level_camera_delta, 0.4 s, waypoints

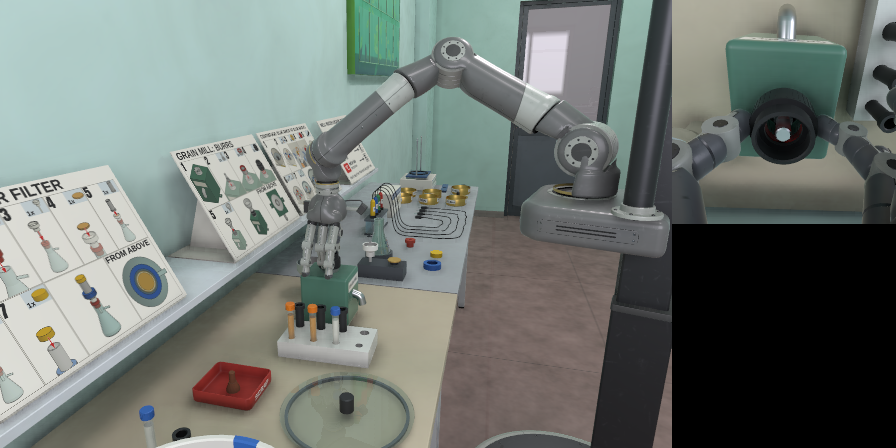R -27 437 1203, 0 100 0, -31 0 -95, 50, tips 0 -38 175, 30 94 176, 0 35 178, -30 94 176. Camera 1397, -1 28 96, 100 2 0

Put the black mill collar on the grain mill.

R500501500500549500507t500496500i500500500m500504500
